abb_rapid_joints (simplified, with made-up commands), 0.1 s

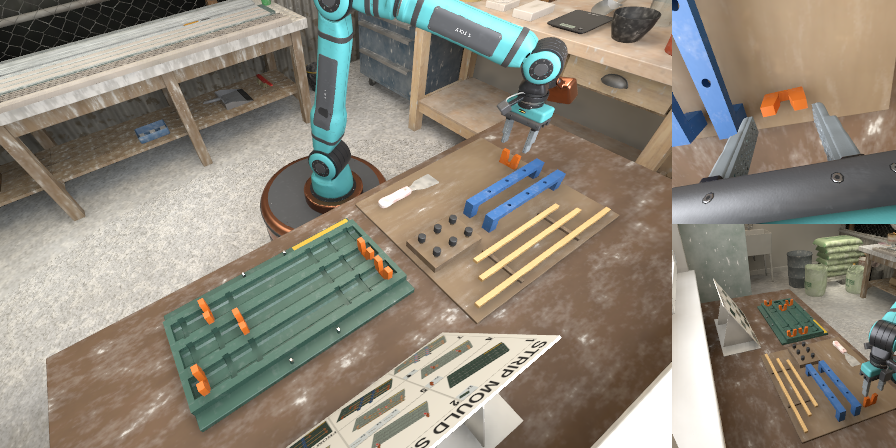R joints -7 5 102 0 73 -65, 697 72 86, 0 0 -100, -95 31 0, 57. Base. Camera 822 -851 695, -45 50 -74, 80 59 -9
MoveAbsJ [-6.6,5.2,101.6,-0.3,72.9,-65.4], v10, fine, tool0;
g_MoveTo 56.8;
Set_base [0.0,0.0,0.0];

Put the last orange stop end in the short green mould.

MoveAbsJ [-6.6,5.3,102.0,-0.3,72.5,-65.4], v20, fine, tool0;
Set_base [0.1,0.0,0.0];
